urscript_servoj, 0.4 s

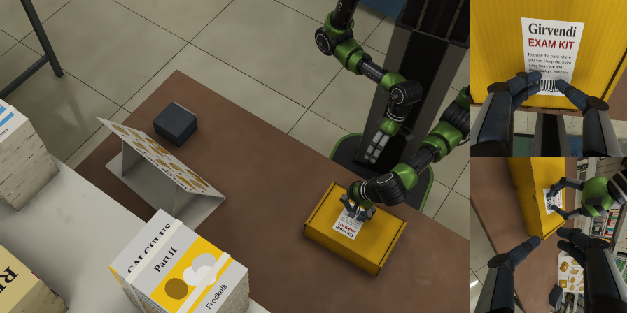R joints -60 -19 123 -15 -99 67, 352 -22 176, 82 -13 -56, 55 -9 83, 25, tips 0 -22 145, 12 21 147, -12 21 147. L joints -19 13 83 39 -87 103, 516 -4 97, 1 -1 -100, -12 -99 0, 22, tips 0 19 145, 12 -19 146, -12 -20 146. Torso joints 734. Base. Camera 1368 53 1730, -45 -26 -85, -45 89 -3
servoj([-1.0516, -0.3268, 2.1548, -0.2646, -1.7201, 1.1608]) # right
rq_move(204) # right
set_thumb([0.000, -0.022, 0.145]) # right
set_index([0.012, 0.021, 0.147]) # right
set_middle([-0.012, 0.021, 0.147]) # right
servoj([-0.3333, 0.2315, 1.4516, 0.6832, -1.5137, 1.7954]) # left
rq_move(211) # left
set_thumb([0.000, 0.019, 0.145]) # left
set_index([0.012, -0.019, 0.146]) # left
set_middle([-0.012, -0.020, 0.146]) # left
set_torso([0.734])
set_base([0.000, 0.000, 0.0000])

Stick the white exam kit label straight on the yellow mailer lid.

servoj([-1.0540, -0.3716, 2.2058, -0.2672, -1.7293, 1.1631]) # right
set_middle([-0.012, 0.020, 0.146]) # right
servoj([-0.3406, 0.1984, 1.4837, 0.6803, -1.5189, 1.8074]) # left
rq_move(205) # left
set_thumb([0.000, 0.020, 0.145]) # left
set_index([0.012, -0.020, 0.146]) # left
set_middle([-0.012, -0.021, 0.146]) # left
set_base([0.000, 0.000, -0.0001])
